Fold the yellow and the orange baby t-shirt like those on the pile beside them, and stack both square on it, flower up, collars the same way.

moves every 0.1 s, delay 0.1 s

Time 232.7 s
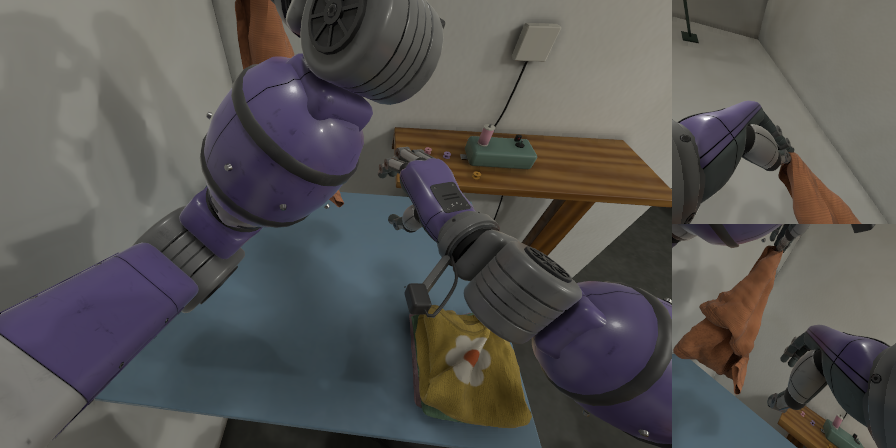C547 R525578332474571566483429569055t515512625i521582625m504582625r488582622e606581248 L485514352452542577522591464000t513459624i522452625m503452626r487453622e463572299 E508548

hold
hold
hold
hold
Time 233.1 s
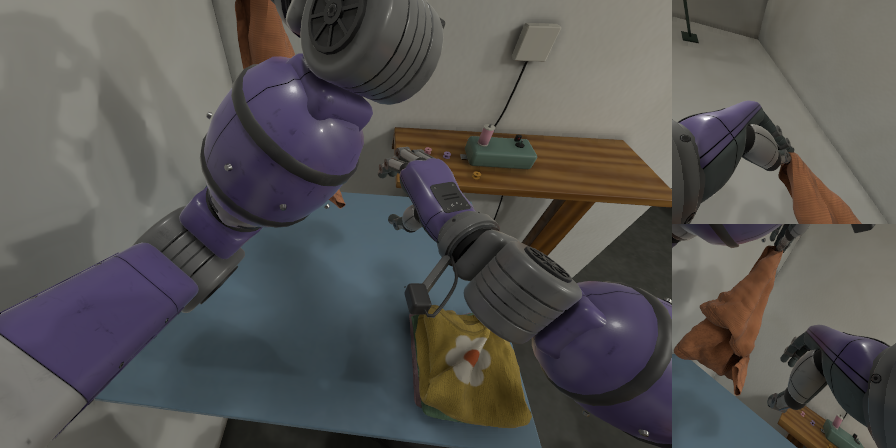C547 R525578332474571566483429569055t515512625i521582625m504582625r488582622e606581248 L485514352452542577522591464000t513459624i522452625m503452626r487453622e463572299 E508548

hold
hold
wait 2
B500500499
B500500490
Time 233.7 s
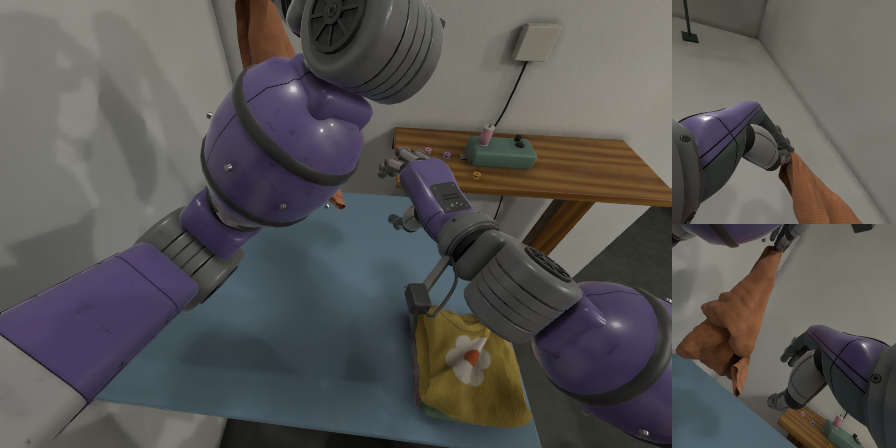C547 R525578332474571566483429569055t515512625i521582625m504582625r488582622e606581248 L485514352452542577522591464000t513459624i522452625m503452626r487453622e463572299 E508548

L500500500500499500500 B500500474
B500500456
B500500442
B500500435
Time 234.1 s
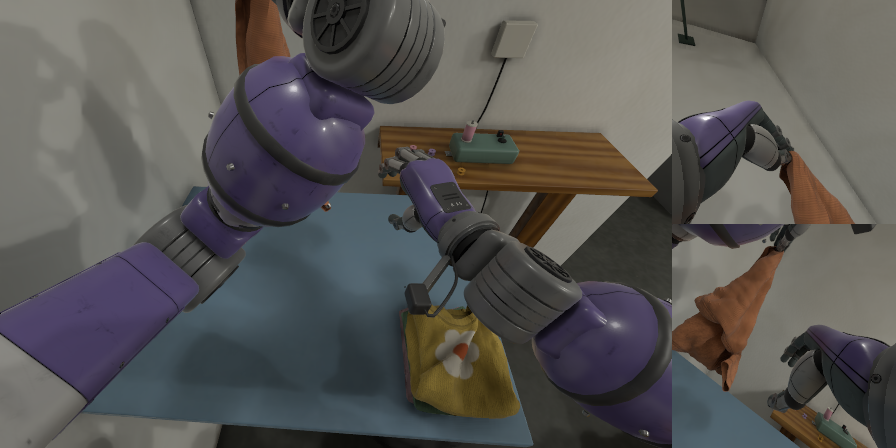C547 R525578332474571566483430569055t515512625i521582625m504582625r488582622e607581245 L485514352452542577523591464000t513459624i522452625m503452626r487453622e466572300 E508548

B500500435
B500500440
B500500450
B500500468
